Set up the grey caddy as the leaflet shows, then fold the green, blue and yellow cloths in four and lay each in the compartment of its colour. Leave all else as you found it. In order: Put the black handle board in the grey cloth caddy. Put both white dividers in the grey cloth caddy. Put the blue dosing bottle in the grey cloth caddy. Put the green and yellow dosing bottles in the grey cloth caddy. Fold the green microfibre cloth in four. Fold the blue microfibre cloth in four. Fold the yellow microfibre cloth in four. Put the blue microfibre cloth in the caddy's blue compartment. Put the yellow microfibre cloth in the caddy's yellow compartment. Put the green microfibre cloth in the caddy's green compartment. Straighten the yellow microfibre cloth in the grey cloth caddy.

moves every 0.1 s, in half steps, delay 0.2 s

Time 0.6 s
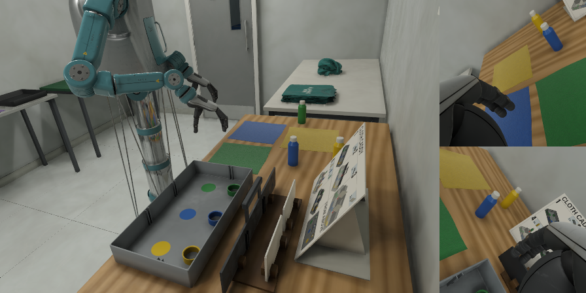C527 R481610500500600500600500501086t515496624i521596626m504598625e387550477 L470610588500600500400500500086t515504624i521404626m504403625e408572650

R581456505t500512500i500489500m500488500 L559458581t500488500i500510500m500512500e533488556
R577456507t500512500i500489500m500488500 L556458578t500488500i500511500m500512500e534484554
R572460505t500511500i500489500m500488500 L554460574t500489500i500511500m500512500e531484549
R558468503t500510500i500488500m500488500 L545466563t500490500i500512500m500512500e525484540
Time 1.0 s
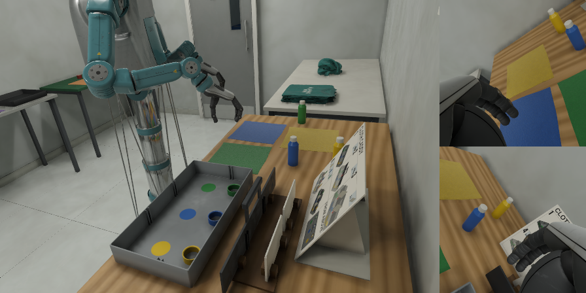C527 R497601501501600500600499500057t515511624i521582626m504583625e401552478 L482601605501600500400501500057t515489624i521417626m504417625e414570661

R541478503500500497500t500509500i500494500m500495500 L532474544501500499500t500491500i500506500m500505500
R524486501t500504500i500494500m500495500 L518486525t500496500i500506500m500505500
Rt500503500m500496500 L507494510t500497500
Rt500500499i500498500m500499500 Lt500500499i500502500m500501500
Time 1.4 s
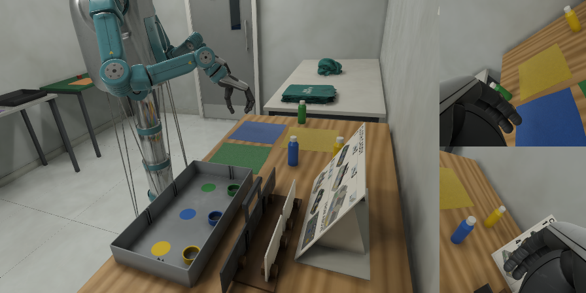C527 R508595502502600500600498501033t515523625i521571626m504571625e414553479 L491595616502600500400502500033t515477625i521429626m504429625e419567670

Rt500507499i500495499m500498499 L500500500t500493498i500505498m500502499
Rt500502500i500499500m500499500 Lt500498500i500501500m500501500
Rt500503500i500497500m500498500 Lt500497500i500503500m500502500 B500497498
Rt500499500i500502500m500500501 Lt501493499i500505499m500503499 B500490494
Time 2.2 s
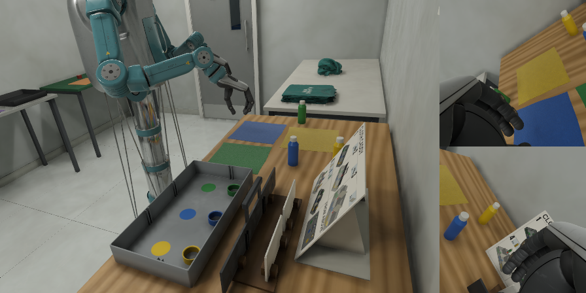C527 R507594497502600499600498499026t515527624i521567625m504567626e413553475 L491594612502600500400502502019t516470623i521437625m504434625e421567666

Li500499500 B500448470
B500442467
B500438464
B500435462
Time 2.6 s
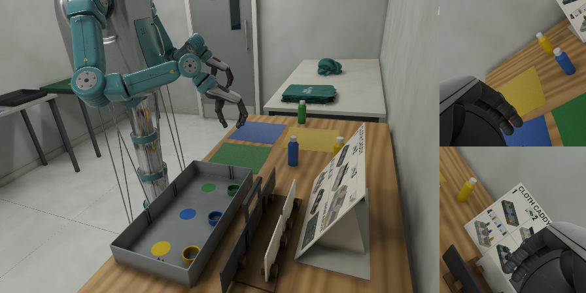C527 R498594464502600499599498490026t515526624i521567625m504567625e404553455 L493594580502600500401502511026t515474624i521433625m504432626e427567645

B500433461
B500433461
B500435462
B500437464
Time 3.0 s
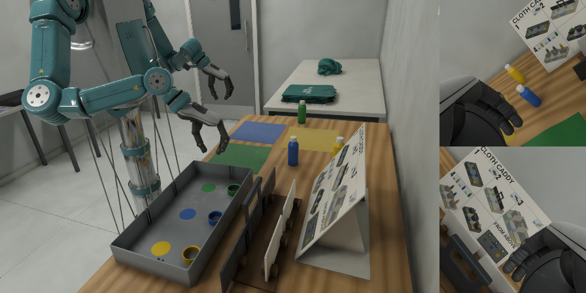C527 R482594423502600499598498478026t515526624i521567625m504567625e387553426 L491594539502600500403502522026t515474624i521433625m504432626e433567612

B500441466
B500446469
B500453472
B500460477
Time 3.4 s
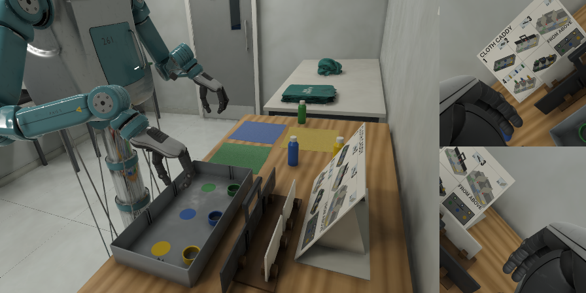C527 R463594387502600499595498467026t515526624i521567625m504567625e368553400 L484594501502600500406502533026t515474624i521433625m504432626e435567579

B500469482
B500478487
B500487492
hold
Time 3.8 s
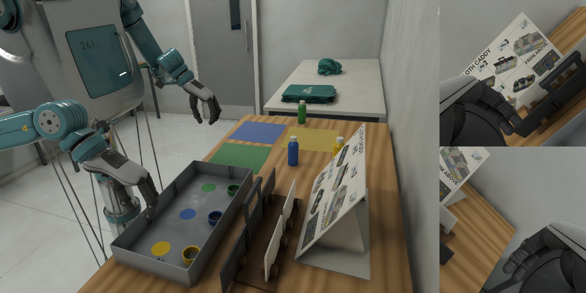C527 R449594366502600499592498461026t515526624i521567625m504567625e354553384 L478594479502600500408502539026t515474624i521433625m504432626e434567558

hold
B500500500
R500502500 L500504500
R498512496e500510500 L498510496e491514495
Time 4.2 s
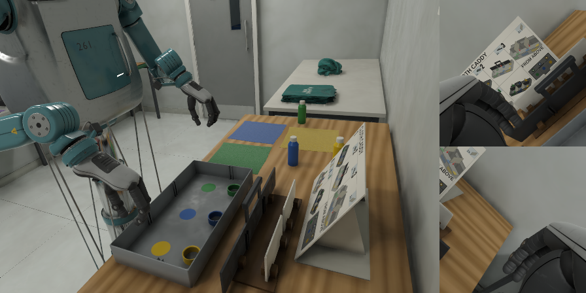C527 R447594364502600499592498460026t515526624i521567625m504567625e352553382 L477594477502600500408502540026t515474624i521433625m504432626e433567554

R499522499e500522500 L499520499e484528490
R500530503e500532500 L501528501e484538490
R501536501e500538500 L501536501e486544492
R500544500e500542500 L500546500e484548493
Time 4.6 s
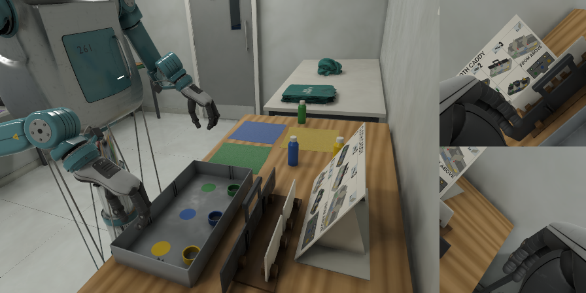C527 R447598364502600499592498460026t515526624i521567625m504567625e351555382 L477597476502600500408502540026t515474624i521433625m504432626e431570553

R499552499e500546503 L499554499e483548495
R500552500e500544503 L500550500e487546496
R500544500e500542500 L500544500e491544495
R501540501e501540499 L500540500e491544495
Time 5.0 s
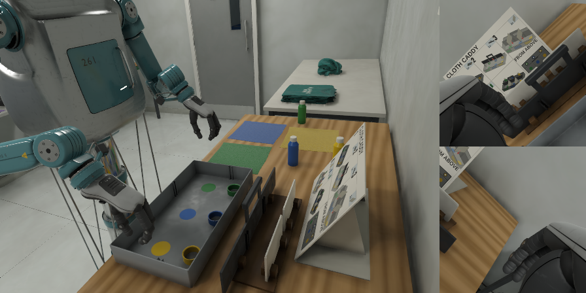C527 R447608364502600499592498460026t515526624i521567625m504567625e351564382 L477608476502600500408502540026t515474624i521433625m504432626e428580552

R500542500e500542500 L500540500e491544495
R500540500e501542499 L500538500e494544494
R500540500e501542499 L500542500e496544496
R500540500e500540497 L500542500e496544496
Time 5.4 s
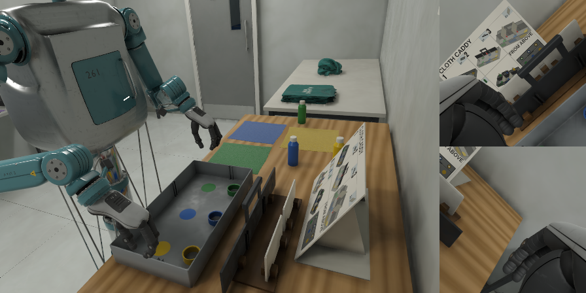C527 R447617364502600499592498460026t515526624i521567625m504567625e351573382 L477617476502600500408502540026t515474624i521433625m504432626e426589551

R500542500e500542500 L500542500e494544494
R500542500e500542500 L500540500e494544494
R500542500e501542499 L500542500e493544496
R500540500e500540497 L500540500e494544494
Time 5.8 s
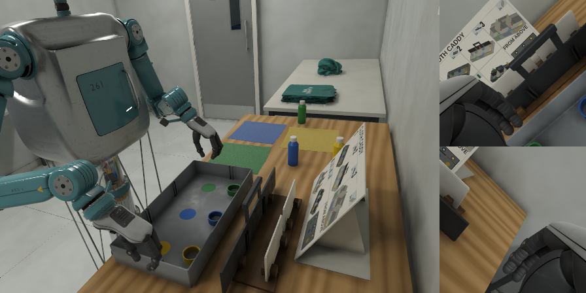C527 R447626364502600499592498460026t515526624i521567625m504567625e351582382 L477626476502600500408502540026t515474624i521433625m504432626e425599550

R500542500e500542497 L500542500e494544494
R500542500e501542499 L500544500e494544494
R500542500e500542500 L500544500e494544494
R500542500e501542499 L500542500e494544494
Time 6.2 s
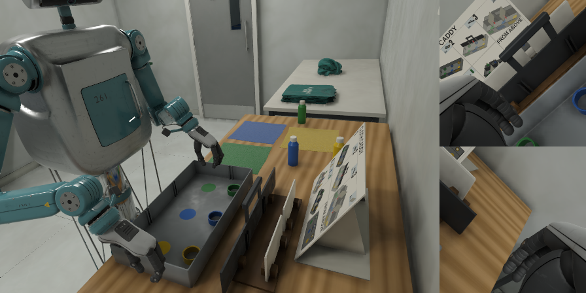C527 R447635364502600499592498460026t515526624i521567625m504567625e351591381 L477635476502600500408502540026t515474624i521433625m504432626e423608549

R500540500e500542497 L500540500e494544494
R499540499e500542497 L500540500e494544494
R499542499e500542497 L500540500e494544494
R500544500e501542499 L500544500e493544493
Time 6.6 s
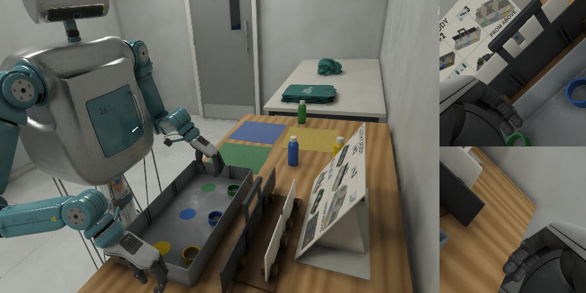C527 R447644364502600499592498460026t515526624i521567625m504567625e351600381 L477644476502600499408502540026t515474624i521433625m504432626e422618549

R501540501e501542499 L500540500e491544492
R500538500e500540497 L500538500e491544492
R500534500e500538494 L500534500e493544490
R500526500e500534494 L500526500e493540487
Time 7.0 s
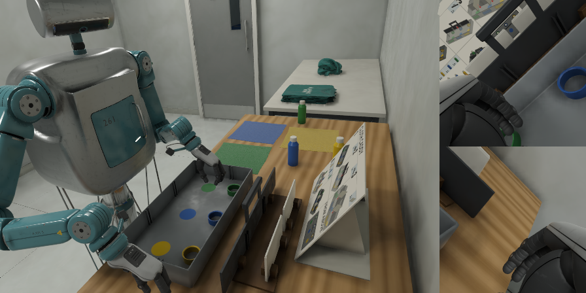C527 R447653364502600499592498460026t515526624i521567625m504567625e351609381 L477653476502600499408502540026t515474624i521433625m504432626e420628547

R500514500e500522497 L500514500e491526489
Le491510492
hold
hold
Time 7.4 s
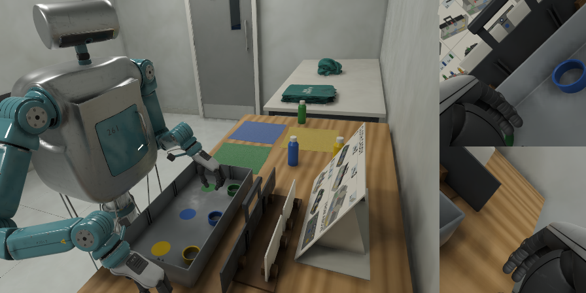C527 R447657364502600499592498460026t515526624i521567625m504567625e351616380 L477657476502600499408502540026t515474624i521433625m504432626e419636545

hold
R516496507 L518494501e527496506
R531488513 L541484503e560492513
R549478521 L567474505e579488509
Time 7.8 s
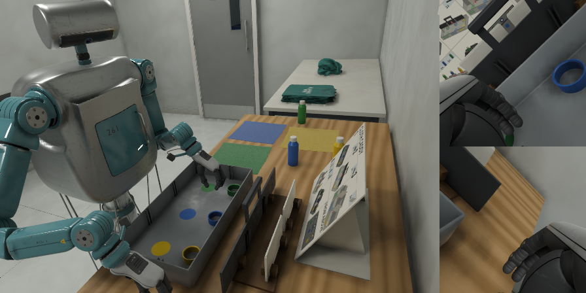C527 R447657364502600499592498460026t515526624i521567625m504567625e351616380 L477657476502600499408502540026t515474624i521433625m504432626e418636545

R559474525499500499500 L581466508499500499500e576486498
R567470528500500497500 L588460506
R569468529 L588460506500500497500
R571468529 L589462508
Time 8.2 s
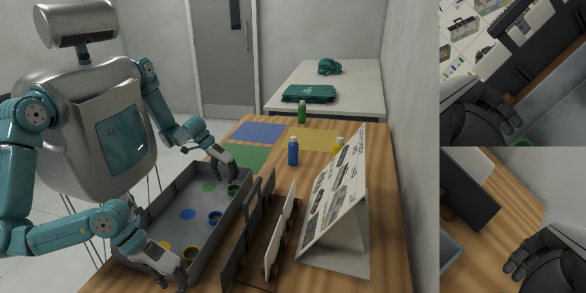C527 R458652369503600498592497460026t515526624i521567625m504567625e361618381 L492651478502600499408503540026t515474624i521433625m504432626e433633546

R573470531499500499500 L592466508499500499500
R572474532 L592472508
R572480532500502497500 L592480508500500497500
R567490528 L588496506498500496500
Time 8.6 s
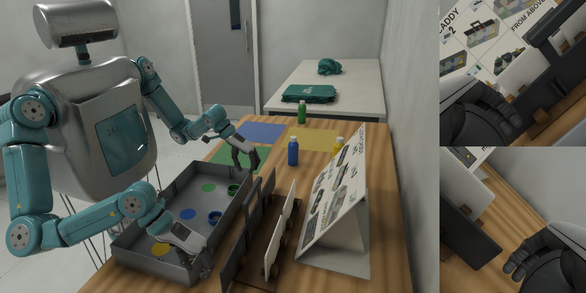C527 R471646374503600499592496460026t515526624i521567625m504567625e378619383 L509644479503600499408503540026t515474624i521433625m504432626e446629542

R559500525500500497500 L581512505
R544504520 L561518506
R529504513499500499500 L540516505
R513504507 L518510501
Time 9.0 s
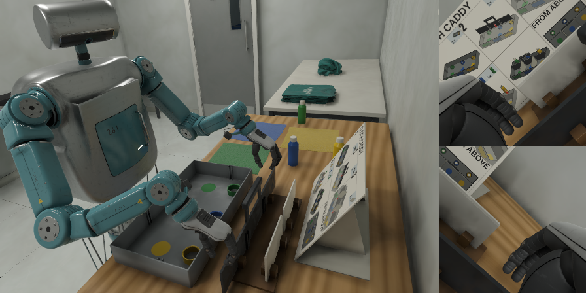C527 R487644381505600498591495460026t515526624i521567625m504567625e392618388 L530643480504600498409505540026t515474624i521433625m504432626e457623539

hold
hold
R500500500
R501502499 L500504500
R501514499 L500514500
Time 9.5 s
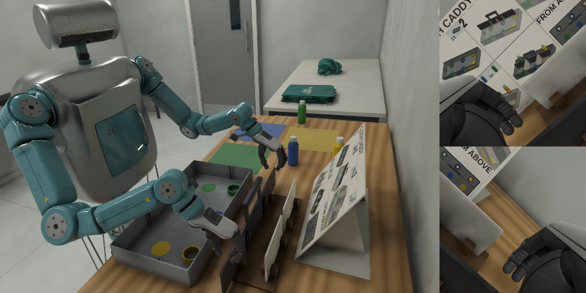C527 R490645382505600498591495460026t515526624i521567625m504567625e395618390 L533645481505600498409505540026t515474624i521433625m504432626e459621538

R500528497 L500528500499502499500
R499536499 L500536500
R500534500 L500536500
R500532500 L500530500
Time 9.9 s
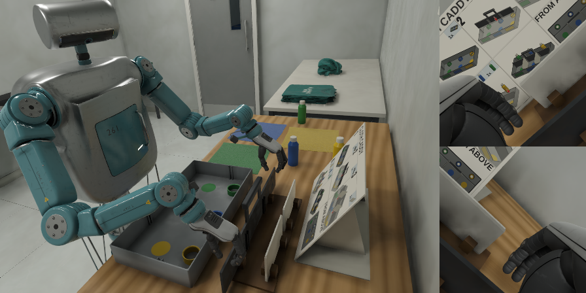C527 R490648382505600498591495460026t515526624i521567625m504567625e395619390 L533647480505600498409506541026t515474624i521433625m504432626e458622539

R500526500 L500526500
R500516500 L500516500
hold
hold
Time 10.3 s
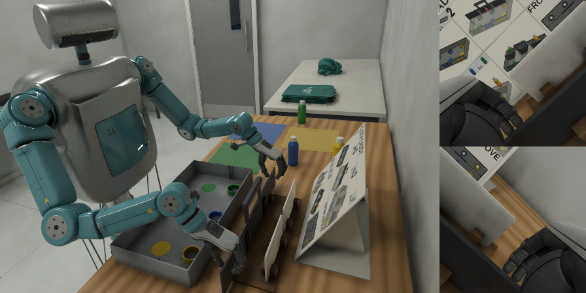C527 R490654382505600498591495460026t515526624i521567625m504567625e393620392 L533654481505600497409506541026t515474624i521433625m504432626e456623539

hold
Rt500504500i500495500m500496500 Lt500495500i500504500m500506500
hold
Ri500495500m500496500 Lt500495500i500505500m500506499
Rt500503500i500495500m500496500 Lt500496500i500505500m500506499
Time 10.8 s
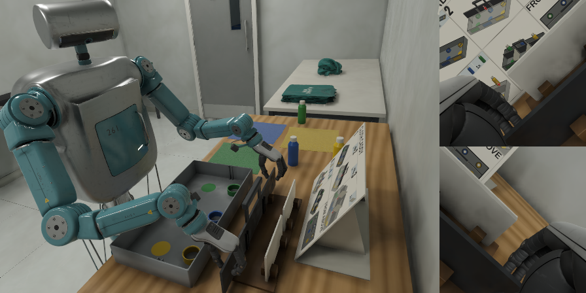C527 R490655382505600498591495460022t515528624i521565625m504565625e393620392 L533655481506600497409506541022t515472624i521435625m504435626e456623539

Ri500495500m500496500 Lt500496500i500505500m500505500
Rt500503500i500495500m500496500 Lt500496500i500505500m500504500
Rt500503500i500495500m500496500 Lt500496500i500505500m500505500
Rt500503500i500495500m500496500 Lt500496500i500505500m500505500
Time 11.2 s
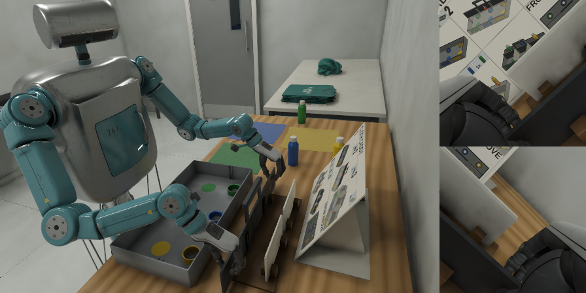C527 R490655382505600498591495460013t515531624i521559625m504560625e393620392 L533655481506600497409506541010t515466624i521441625m504442625e456623539

Rt500503500i500494500m500496500 Lt500496500i500505500m500505500
Rt500503500m500496500 Lt500499500m500501500
Rt500499500m500495500 Lt501488496i499507497m500503498
Rt499500500m500498500 Lt502476490i499513494m501507496
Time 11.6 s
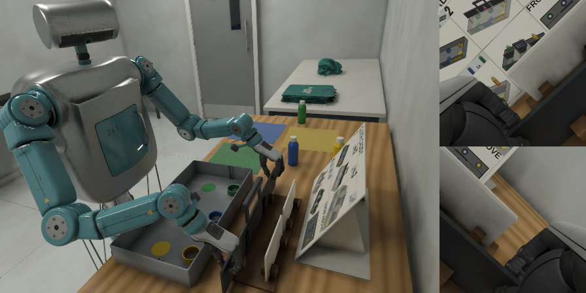C527 R490655382505600498591495460005t515534624i521553626m504555625e393620392 L533655480506600497409506541003t515464625i521446626m504446626e456623539

Rt501511496i499491496m500498498 Lt504469485i499518490m501510494
Rt502524491i498484493m500495496
Rt504531486i498480490m500492495 Li499519491m500511494
hold
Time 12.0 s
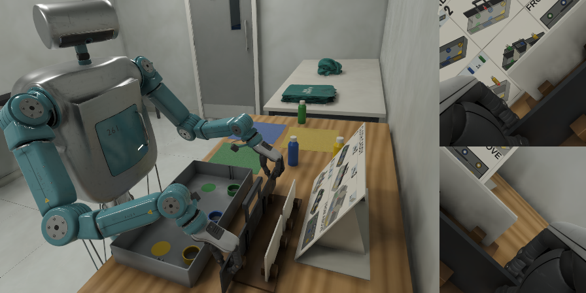C527 R490655382505600498591495460002t515535624i521551625m504552624e393620392 L533655481506600497409506541000t515462624i519447625m505446625e456623539

Rt504528487i501479489
hold
Ri498479490
hold
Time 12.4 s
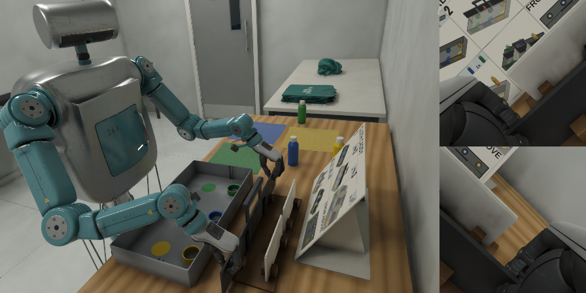C527 R490655382505600498591495460000t515537623i521551625m503552624e393620392 L533655481506600497409506541000t516461624i522447625m503446625e456623539

hold
R500476500 L500476500
R499448501 L500448500
R497418500 L497418500
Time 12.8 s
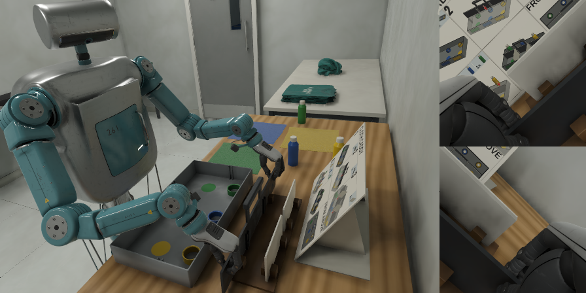C527 R490655382505600498591495459000t515537623i521551626m503552624e393620392 L533655481505600497409506541000t516461624i522447625m503446625e456623539

R489406503 L487406505
R461422518 L461422518
R430452533500500500500 L431450531
R409478540 L409478540
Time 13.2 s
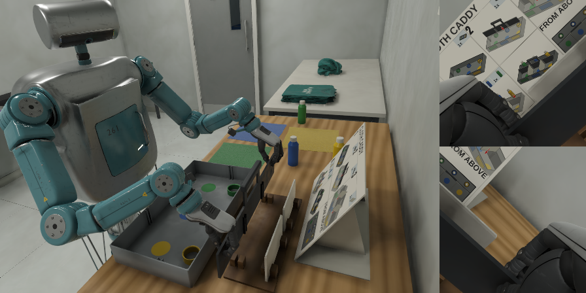C527 R489640382505600498591494460000t515537623i521551626m503552624e395617389 L532640481506600497409506541000t516461624i522447625m503446625e459621539

R402492542 L403492543
R401500543e422518495 L402500545
R405504542 L403504543
R415510537 L413510539
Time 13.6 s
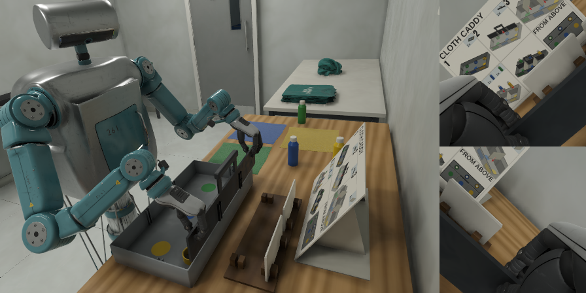C527 R469633391506600498591494459000t515537623i521551626m503552624e384621388 L512633490506600497409507541000t516461624i522447625m503446625e451626547

R427514530 L429514531
R444518524 L447518524e457506539
R461518518 L462518519
R480512509 L479510510
